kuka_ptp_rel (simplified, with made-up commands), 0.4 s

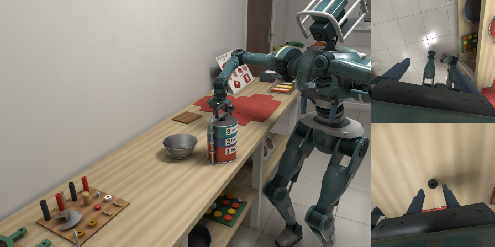R joints 86 90 -104 120 -99 75 7, 328 -405 861, 0 0 -100, 41 -91 0, 45. L joints 104 49 -80 130 -69 100 -97, 314 161 1061, 0 0 -100, 0 -100 0, 110. Torso joints 380. Base. Camera 1310 793 1526, -49 -77 -40, -83 55 -5

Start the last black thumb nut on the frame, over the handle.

R: PTP_REL {A1 -3.01, A2 -1.33, A3 -1.77, A4 -1.69, A5 -1.77, A6 -4.55, A7 -0.28}
L: PTP_REL {A1 0.02, A2 0.01, A3 0.02, A4 0.05, A5 0.02, A6 0.00, A7 0.04}
